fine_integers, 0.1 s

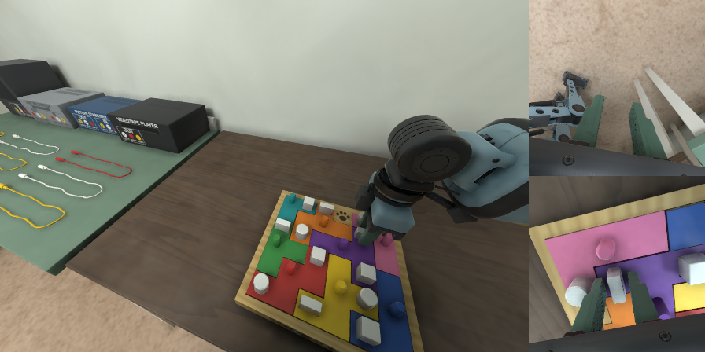R 435 -227 45, 1 0 -100, -91 41 -1, 27. L 171 503 113, 0 -1 -100, 96 26 0, 31. Base. Head -3 40. Camera 240 -4 378, 76 -4 -65, -5 -100 0
43472,-22689,4469,-17029,26330,-43,2695,17076,50339,11292,19010,24899,-77,3080,0,0,0,-492,7063

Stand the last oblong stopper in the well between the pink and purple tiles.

43466,-22687,4498,-17031,26333,-41,3081,17077,50338,11292,19010,24898,-76,3080,0,8,-2,-474,7063
